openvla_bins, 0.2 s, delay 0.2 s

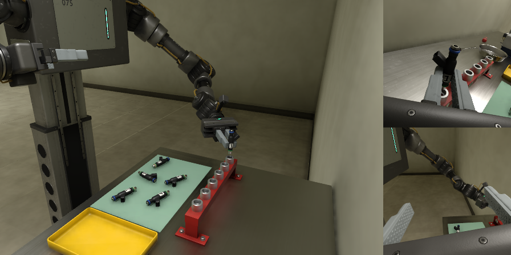R -278 -146 572, 49 -24 84, 86 -4 -51, 110. L 112 46 779, 24 49 -84, -97 7 -23, 14. Camera 438, 2 -93 -36

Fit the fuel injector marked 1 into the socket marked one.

128 128 128 128 128 128 255 129 135 130 127 128 129 0
